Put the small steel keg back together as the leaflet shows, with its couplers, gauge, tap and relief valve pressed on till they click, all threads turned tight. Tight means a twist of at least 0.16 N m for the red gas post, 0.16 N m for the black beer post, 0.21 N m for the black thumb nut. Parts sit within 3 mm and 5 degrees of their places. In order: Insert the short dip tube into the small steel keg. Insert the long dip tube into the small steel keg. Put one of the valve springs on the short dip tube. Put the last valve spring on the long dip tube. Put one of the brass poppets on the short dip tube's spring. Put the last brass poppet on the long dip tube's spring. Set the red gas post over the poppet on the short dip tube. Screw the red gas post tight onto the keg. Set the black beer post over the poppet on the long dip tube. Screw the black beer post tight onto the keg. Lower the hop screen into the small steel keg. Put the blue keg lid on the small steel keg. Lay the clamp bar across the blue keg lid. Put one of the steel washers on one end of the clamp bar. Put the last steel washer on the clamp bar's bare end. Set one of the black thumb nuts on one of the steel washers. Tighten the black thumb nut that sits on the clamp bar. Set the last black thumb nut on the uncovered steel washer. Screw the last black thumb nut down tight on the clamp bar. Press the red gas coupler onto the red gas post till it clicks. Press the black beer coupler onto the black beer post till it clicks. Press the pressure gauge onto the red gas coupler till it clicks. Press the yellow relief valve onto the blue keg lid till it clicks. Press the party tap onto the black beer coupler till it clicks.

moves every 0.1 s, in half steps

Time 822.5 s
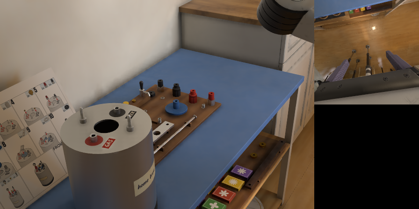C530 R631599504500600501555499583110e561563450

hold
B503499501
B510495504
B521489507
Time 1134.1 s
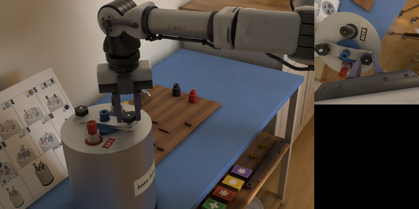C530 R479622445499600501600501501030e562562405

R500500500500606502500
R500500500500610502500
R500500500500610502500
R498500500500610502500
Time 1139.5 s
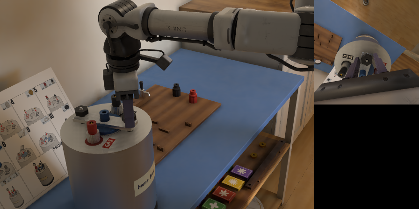C530 R479622444499600501521501402041e562562405

R500498500500390500500e498504500
R500500500500390498500
R500502500500390498500e500500500
R500500500500390500500e500508496
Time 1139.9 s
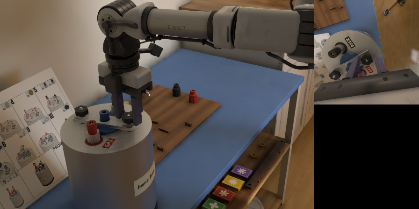C530 R479622445499600501584501446041e562561405

R500500500500392500500
R500500500500392500500e502492502
R500500500500390500500e500506498
R500500500500390498500
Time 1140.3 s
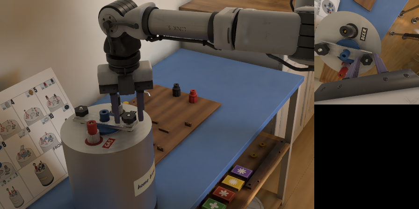C530 R479622445499600501598501521041e562562405

R500500500502398498500
R500498500500434500500
R500500500500474500500
R500500500500496500500
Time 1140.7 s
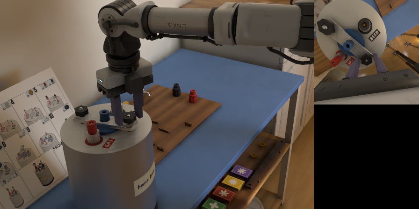C530 R479622445499600501582500557041e562559406

hold
R500500500500500500460
hold
R500500500
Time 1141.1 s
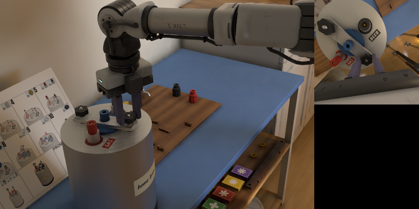C530 R479622445499600501582500557030e562559406

hold
R500500500500508500500
R500500500500544500500
R500500500500584500500e497530490
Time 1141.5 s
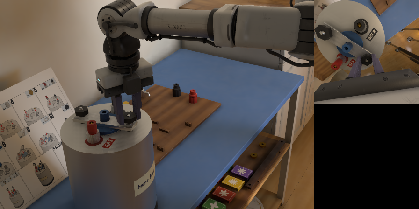C530 R479622445499600501592500539030e562560406

R500500500500604502500
R500500500500608502500
R500500500500610502500
R500500500500610502500
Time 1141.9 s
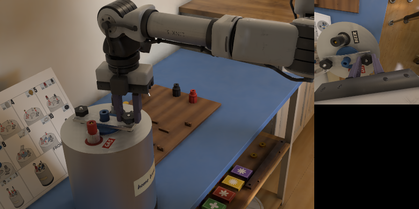C530 R479622445500600501593500463030e561566404

R500500500500610502500
R500500500500610502500
R498500500500610502500
R498500500502610502500
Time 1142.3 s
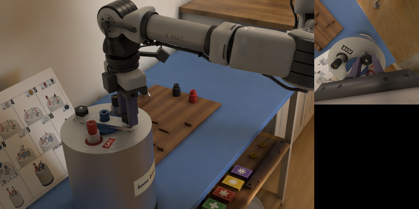C530 R479622444500600500540500408030e560571403

R498500500502610502500
R498500500502610502500
R498500502502610502500
R498500502502610502500
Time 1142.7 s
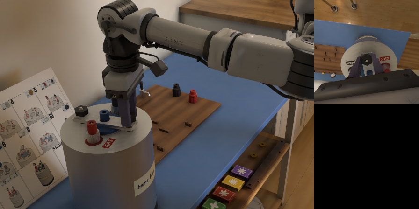C530 R479622444500600500463500407030e559575402

R498500502502610502500
R498500502502608502500e498530496
R498500502502608502500
R498500502502610500500
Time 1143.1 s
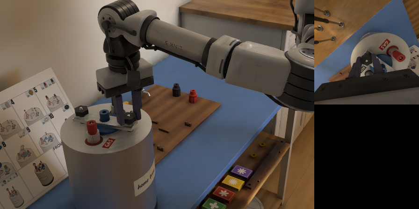C530 R479622444499600500409499460030e558579402

R500500502502610500500e504488500
R500500502502610500500
R500500502502610500500e502494500
R500500502502610500500
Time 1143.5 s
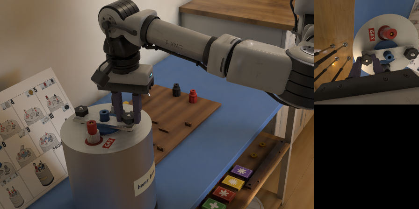C530 R479623444499600500407499536030e559578402

R500500502502610500500
R500500502500610500500e500500500
R500500502500610500500e504484500
R500500502500610500500
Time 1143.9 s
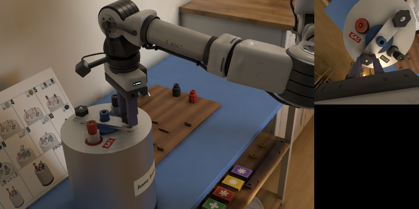C530 R479623444499600500460499592030e559578402

R500500502500610500500
R500500502500602500500
R500500502500566500500
R500500500500526500500
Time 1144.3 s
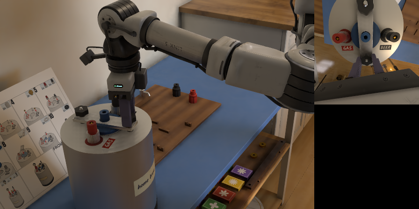C530 R479623444499600501517499599030e558580402

hold
R500500500500500500500
R500500500500500500511
hold
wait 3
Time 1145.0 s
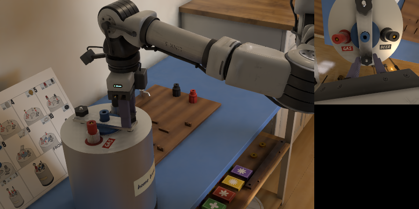C530 R479623444499600501518499598041e558580402

hold
R500500500500492500500
R500500500500456500500
R500500500500416500500
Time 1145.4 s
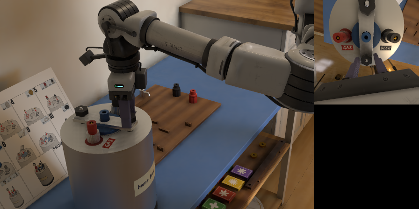C530 R479623444499600501506499600041e558580402

R500500500500396500500
R500500500500392500500
R502500500502390498500
R502500500502390498500
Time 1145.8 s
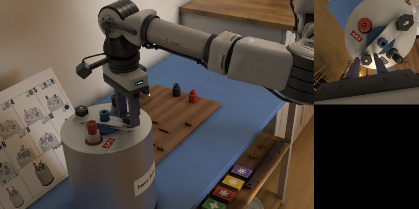C530 R479623444499600501435499576041e559576402

R500500500500390500500
R500500500500390500500
R500500500500390500500
R500500500500390500500
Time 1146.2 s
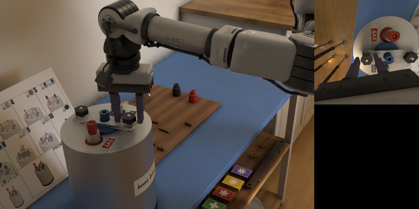C530 R479623444499600501400499508041e560572403

R500500500500390500500
R500500500502392500500
R500498500502392500500
R500500500500390500500
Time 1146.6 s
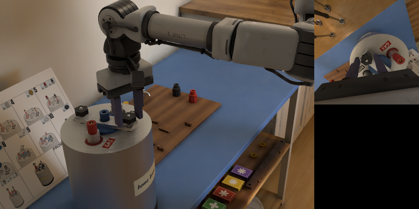C530 R479623444499600501424500435041e561567403

R500500500500390498500
R500500500500390500500
R500500500500390500500
R500500500500390500500e502498500
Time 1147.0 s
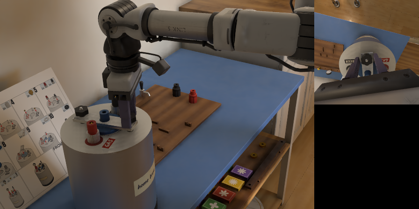C530 R479623444499600500492500400041e562561405

R500500500502390500500
R500500500502390500500e502494502
R500498500500390500500e500504498
R500500500500392498500
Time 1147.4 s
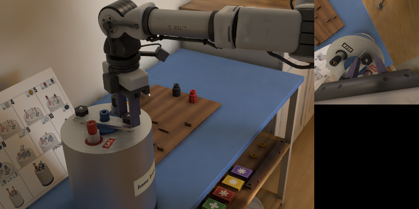C530 R479622445499600501565501424041e562562405

R500502500500392498500e500498500
R500500500500390500500e498508498
R500500500500390500500
R500500500500390500500
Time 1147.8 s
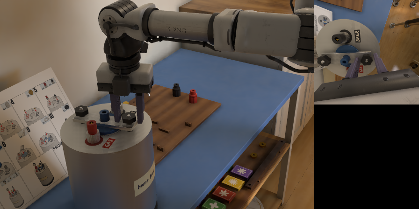C530 R479623445499600501600501492041e562562405

R500498500500390498500
R500500500502398498500e503478508
R500500500500434500500
R500500500500474500500
